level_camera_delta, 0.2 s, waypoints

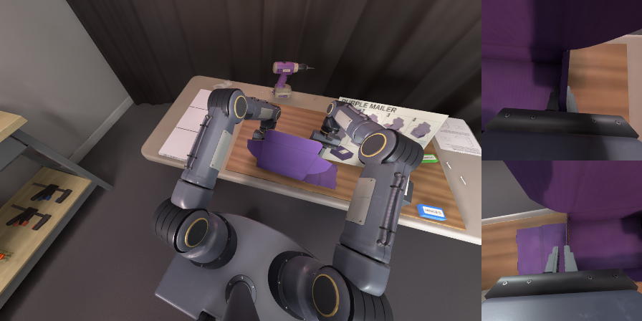R 344 656 418, -17 90 -40, -94 -2 35, 10. L 100 723 480, -14 91 -39, -94 0 34, 9. Base. Camera 761, 0 85 52, 100 0 0

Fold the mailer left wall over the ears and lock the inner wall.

R545486487510502502490 L500500500500500500495 B500500500
